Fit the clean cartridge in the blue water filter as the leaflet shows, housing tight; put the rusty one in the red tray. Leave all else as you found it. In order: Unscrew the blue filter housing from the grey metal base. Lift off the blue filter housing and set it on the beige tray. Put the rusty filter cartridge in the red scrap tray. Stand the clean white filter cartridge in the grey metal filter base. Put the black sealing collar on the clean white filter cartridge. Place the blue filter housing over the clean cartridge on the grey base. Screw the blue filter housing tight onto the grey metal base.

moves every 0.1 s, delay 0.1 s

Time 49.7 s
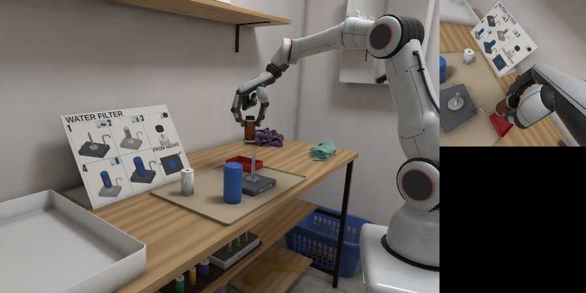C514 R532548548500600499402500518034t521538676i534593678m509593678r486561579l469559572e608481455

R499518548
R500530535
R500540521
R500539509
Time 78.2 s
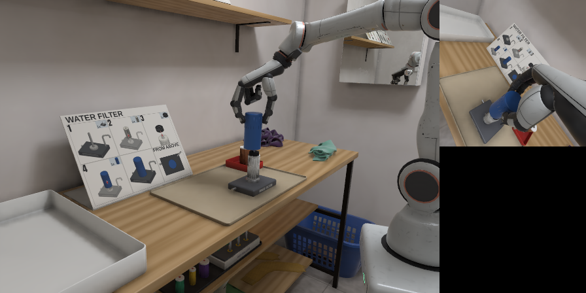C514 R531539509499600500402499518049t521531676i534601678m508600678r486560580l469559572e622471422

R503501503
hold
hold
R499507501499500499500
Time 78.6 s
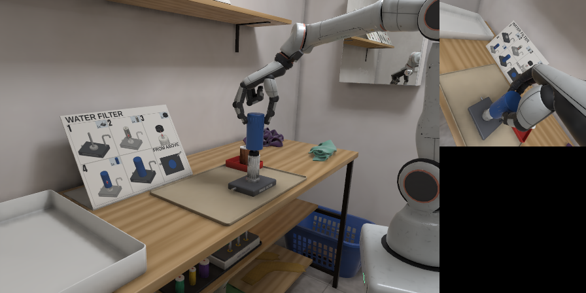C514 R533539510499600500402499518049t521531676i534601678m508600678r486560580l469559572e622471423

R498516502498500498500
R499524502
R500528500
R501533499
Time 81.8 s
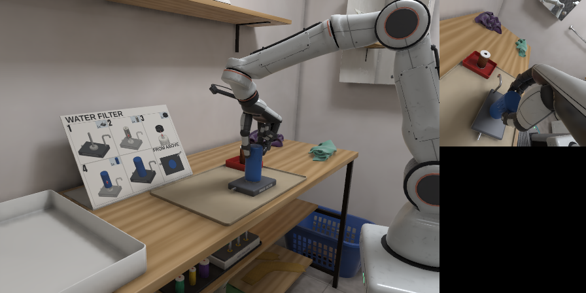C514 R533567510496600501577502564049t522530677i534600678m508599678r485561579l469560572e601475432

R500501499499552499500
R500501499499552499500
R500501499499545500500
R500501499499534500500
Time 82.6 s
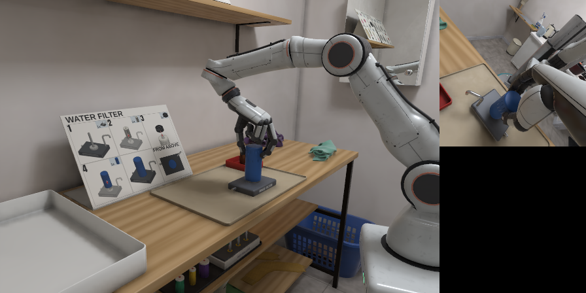C514 R532567510499600503595502468049t522530676i534601678m508599678r485561579l469560572e581490452

R501501499t501519497i499491499m500492498
Rt500504500i500498500m500498500
R501501499500498500500t500499500i500501500m500501500
R501501499500496500500t500499500i500501500m500501500
R501500499500488500500t500499500i500502500m500502500
R501497500500479501500t500498500i500502500m500503500
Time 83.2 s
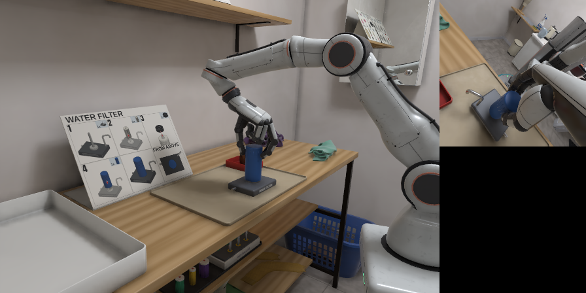C514 R532568510499600502596501471053t522527677i534602678m508601678r485561579l469560572e581490451

R502494500499467503500t500494500i499507500m500509500r500499502l500499502
R503493501499457506500t500491500i499511500m500512500r501495505l501497507
R502493501498452508500t500494500i500508500r500498509l501498505
R502493502496449508500m501504500r500499505l501498508
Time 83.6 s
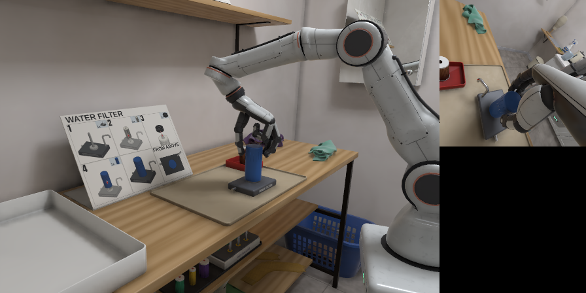C514 R533567510494600499598506517067t522522677i533610678m508610678r486558582l469558575e588483443

R501494503495448507500r500500503
R501496504493446507500r500500503l501499505
R501497504493449506500r500500503
R500498503493455504500r500500503l501500502
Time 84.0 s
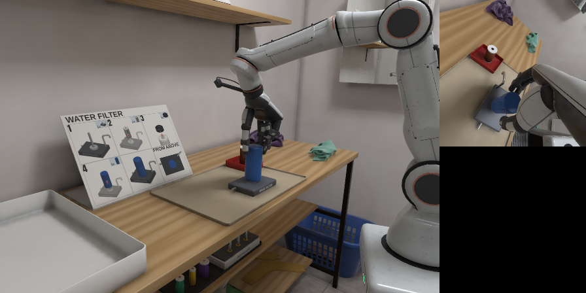C514 R532565510490598482555520581074t522519677i534614678m509614678r486557589l469556583e606474432

R499499502493459503500r500500503
R498499502493461502500r500500503
R498499502494463501500
R498499501494464500500
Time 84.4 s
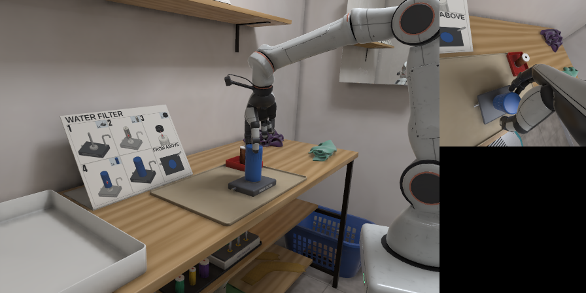C514 R532565511503595468494532595074t522519677i534614678m509614678r486557593l470556585e611473431

R498499501495462500500
R497499499497460500500
R497500498498460500500
R498499497499459500500
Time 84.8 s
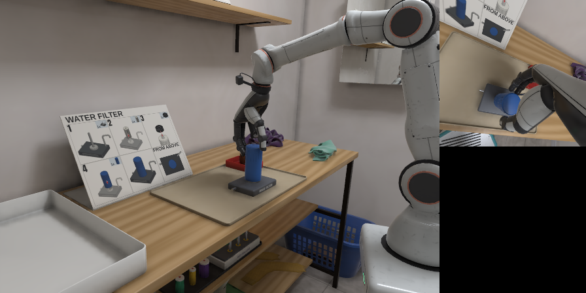C514 R532565511524592470444538574074t522519677i534614678m509614678r486557593l470556585e609474435

R499499497499458501500
R500499496499458501500
R500499496499458500500
R501499495499459500500
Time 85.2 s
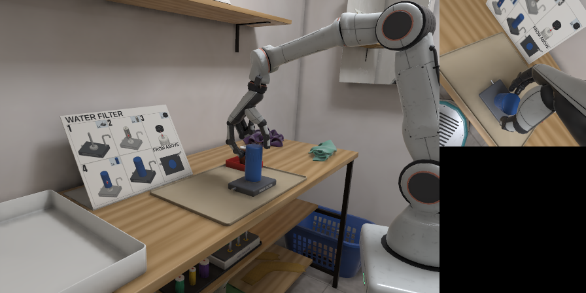C514 R531565511538592490411539526074t522519677i534614678m509614678r486557593l470556585e606475438

R501499495499458500500
R502500495498456500500
R503500496498456500500
R504500496498455500500
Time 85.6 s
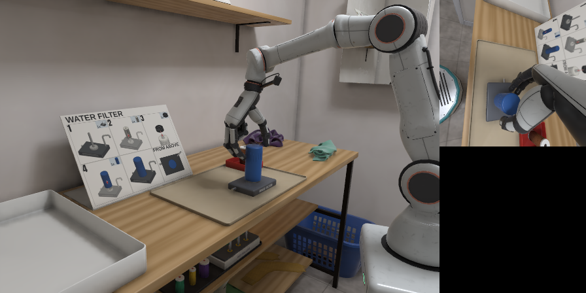C514 R531565510536592515414539467074t522519677i534614678m509614678r486557593l470556585e604477441

R504501496499455499500
R505503497499454499500
R505504497499454498500
R505504498499459498500
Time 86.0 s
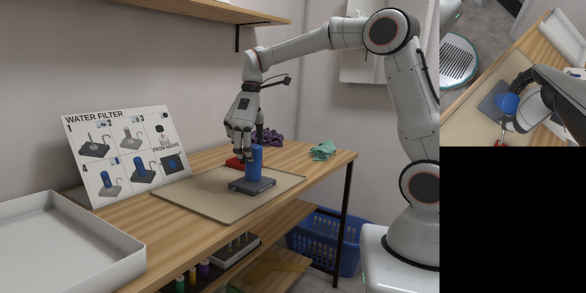C514 R532566510517592535455539420074t522519677i534614678m509614678r486557593l470556585e601478443

R504503499499468498500
R503502500499482499500
hold
R501499500499500499500
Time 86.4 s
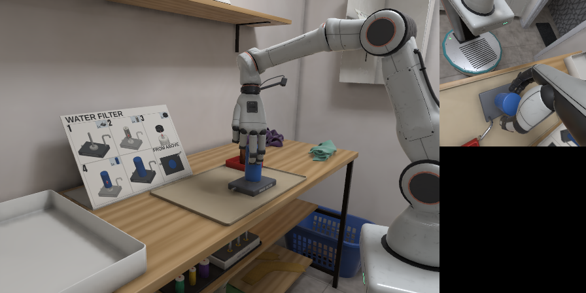C514 R532567509499592540499540408074t522519677i534614678m509614678r486557593l470556585e600478443

hold
Rt500502500i500498500m500498500
R501499499500501499500t500505500i500495500m500495500
Ri500495500m500495500
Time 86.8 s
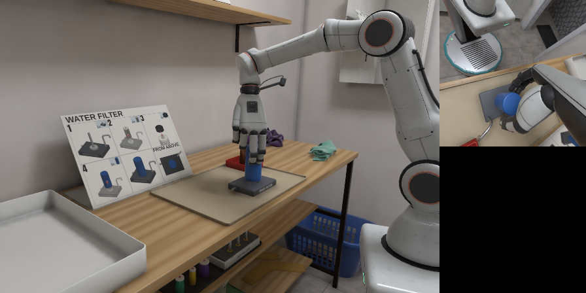C514 R532567509500592539499539408073t522519677i534613678m509614678r486557593l470556585e599479443

R501500500500502500500t499505500i500495500m500495500
R501500500t499504500i500494500m500495500
R501499499500502500500t500504500i500494500m500495500
R500499499500503500500t500499500i500499500m500495500
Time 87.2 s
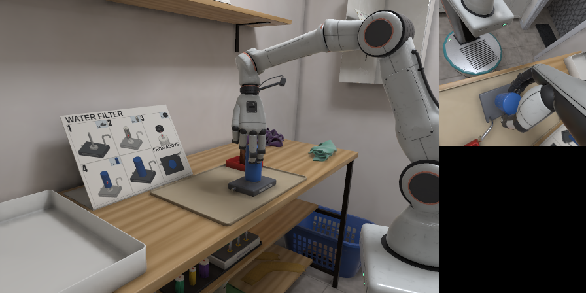C514 R532568510501592539497539408061t521525677i534607678m509607678r486557593l470556585e599479444

R500499500500503500500t501508499i499496499m500497499r500500499l500500499
R500499500500504500500t501520496i499492498m499493497r500500496l500500496
R500499500501511501500t502529494i498486497m499488496l501500496
R499499500501519501500r500500496l501501496
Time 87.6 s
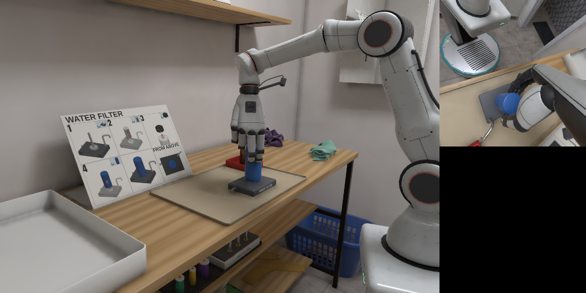C514 R532568509503592538493539408057t521526677i534605678m509605678r486557592l470556583e599479444

R498499500501530500500t502528494i498485497m500486496r500500496l501501496
R497499501501541500500r500501496
R497499502502546500500r500501496l500501497
R497499503502546501500r500501496l500501497
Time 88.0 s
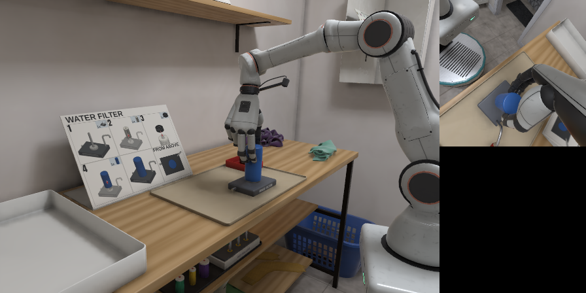C514 R532568510520592532454538420056t521527676i534604678m509605678r486557586l470557578e600479444

R498499503502545501500
R499499504503545500500i499486498r499501497l500501497
R500499504503544500500
R501499504503544500500r499502498l500501498
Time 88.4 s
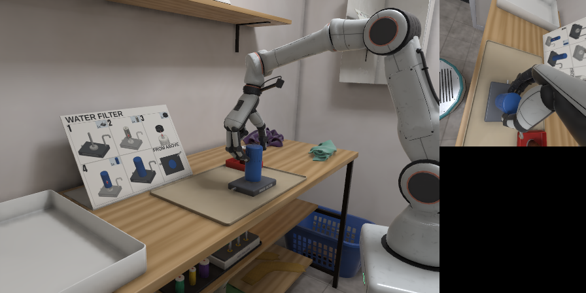C514 R532568510537592511413538468056t521527676i534604678m509605677r486558582l469558574e603477443

R501499504502544499500
R502499504502543498500
R503499503502542498500r500502499
R503499503502541498500
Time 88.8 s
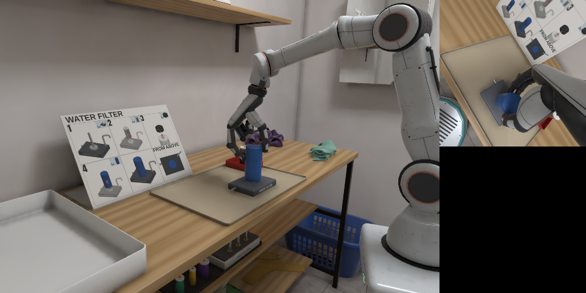C514 R532568511535592485413538530056t521527677i535604678m509605677r486560580l469559573e606476439

R504499503501541498500
R504499502501542498500
R505499501501541498500
R505499501500542498500
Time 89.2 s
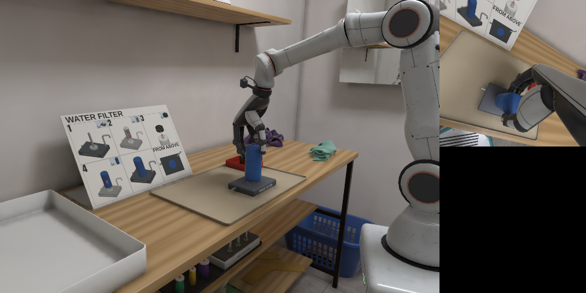C514 R532568511519593468448538577056t521527676i535604678m509605678r486561580l469559572e609474435

R505500501499542498500
R505500500499544498500
R505499499499545498500
R506499498498548498500
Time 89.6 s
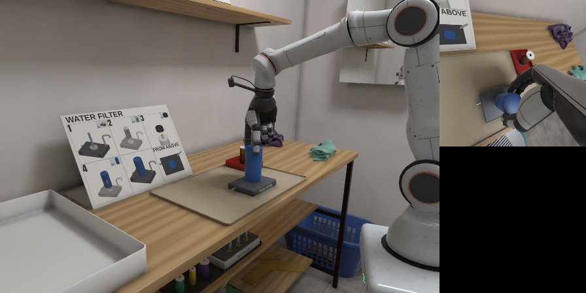C514 R533568511495593463506538592055t521527676i535604678m509605677r486561580l469559572e610473433

R505500497498551499500
R505500496498553499500
R504500495497554499500
R503500495497554500500
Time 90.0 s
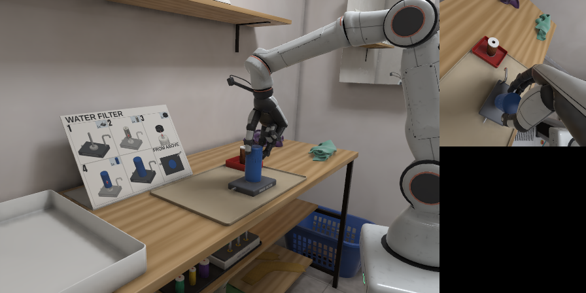C514 R533568511470593477569538562055t521527676i535604678m509604677r486561580l469559572e607474433

R502500495498554501500
R501500494498555501500
R500500494498554502500
R499500495498554502500
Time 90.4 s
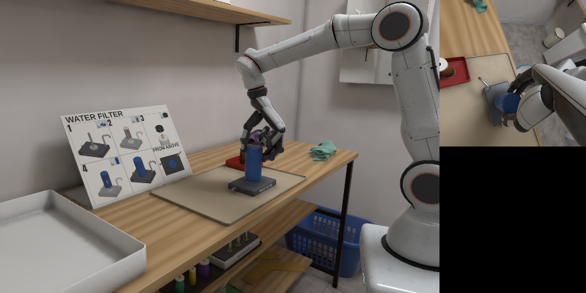C514 R533568510462592506592538491055t520527676i535603678m509604677r486561580l469559572e602476437

R498500495499553502500
R497500496499550503500
R498500497499540503500
R499500498500529503500t504528494i497486497m500487497
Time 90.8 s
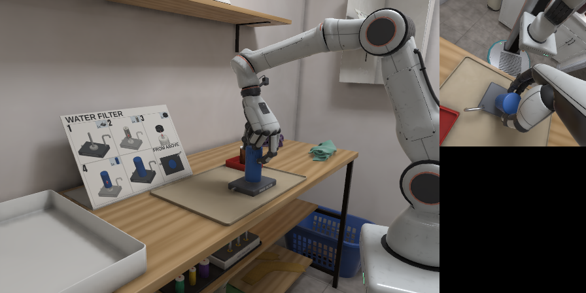C514 R533568509478592531557538428055t520527676i535603678m509604677r486561580l469559572e598478442

R500499499501515503500
hold
hold
Rt504527494i498487497m500488497
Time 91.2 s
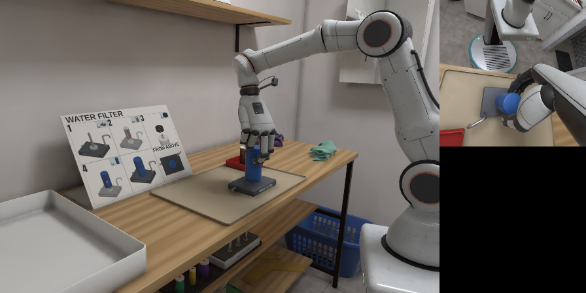C514 R533568509487593535535538414055t520527676i534603678m509604677r486561580l469559572e598479443

Rt502513498i499494499m500494499
R501500499501498501500t500499500i500500501m500501500
R501500499501497501500i500501500
R501499500501495501500t500499500i500502500m500502500
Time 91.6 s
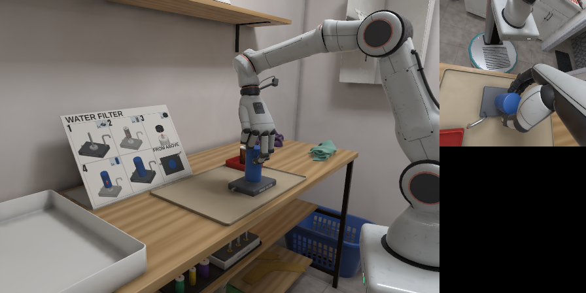C514 R533568509486593535536538415057t521526677i534604678m508604677r486561580l469559572e598479443

R501498500501488501500t500499500i500502500m500503500
R502497500501479501500t500498500i500503500m500504500
R504495502501465501500t500493500i500508500m500507500r500500504l500499502
R504494503500454500500t500494500r500499506l501497508
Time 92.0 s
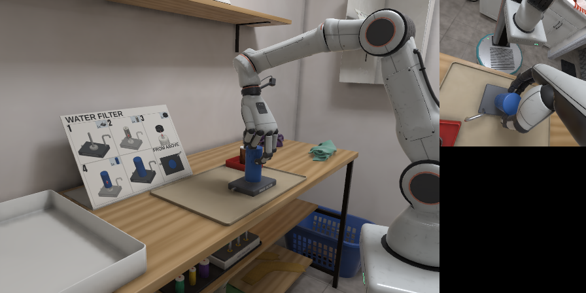C514 R533568509478592532551539423063t521523677i534607679m508608678r486561580l469559572e599478442

R503494504500448499500t500497500r500495507l501498505
R502495505500446499500t501501500r500497507
R502497505500445499500r500501505l501498504
R501498505500446499500r500501505
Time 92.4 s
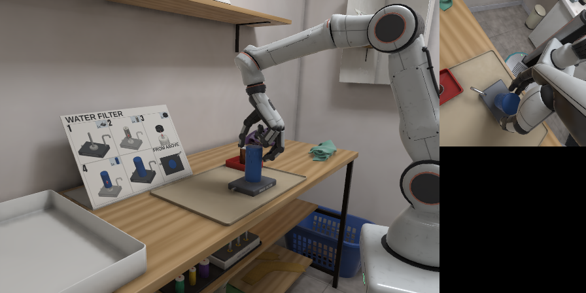C514 R533566510461592508590540480074t521518677i534614678m508613678r486557588l469557578e602476438

R499499505500446500500l501499504
R498499505501445500500
R497499504501445500500r500499501l500501502
R496499503501446500500r500499501
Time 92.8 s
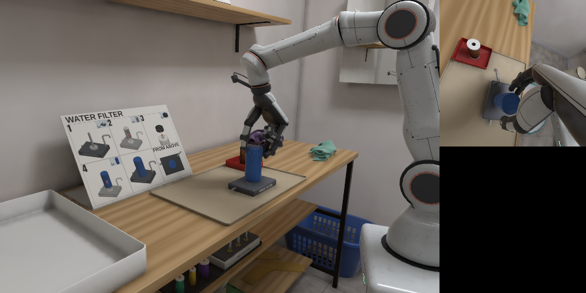C514 R533566511468592477575540553073t522519677i534614678m508613678r486558593l470555583e606475435

R496499503501449501500
R496499501500451501500
R496499500500453501500
R496499499501456501500
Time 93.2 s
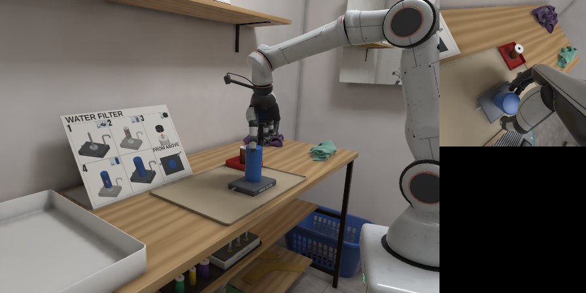C514 R533566511495592461514540591073t522519677i534614678m508613678r486557594l470555584e608474434

R496499499501457502500
R496499498500458502500
R497499498500458501500
R497499497500458501500
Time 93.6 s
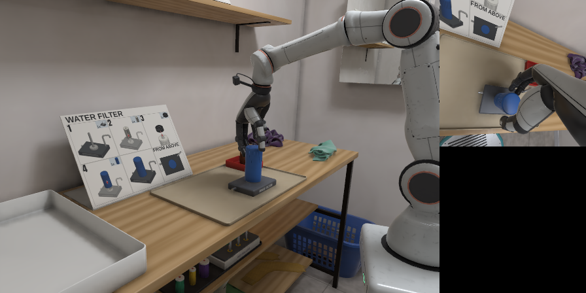C514 R532565511520592466454539579073t522519677i534614678m508613678r486557594l470555584e608474435

R498499496499459501500
R498500496499458501500
R499500496499458501500
R500499496499458501500
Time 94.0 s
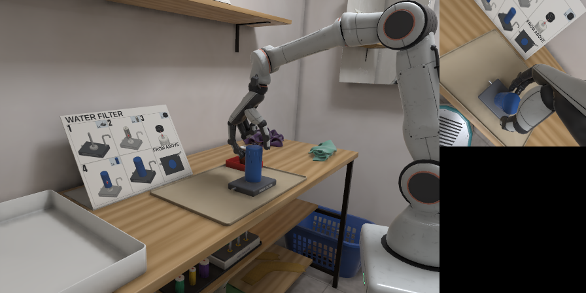C514 R532565510537592486415539536073t522519677i534614678m508613678r486557594l470555584e607475438

R500499495498458501500
R501499495498458500500
R502500495498457500500
R502501495498456500500
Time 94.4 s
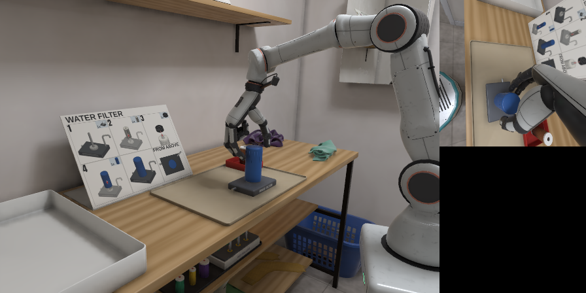C514 R532565510538592511411539477073t522519677i534614678m508613678r486557594l470555584e604476441

R503501496499455499500
R504502496499455499500
R504503497498454499500
R504505498498455499500
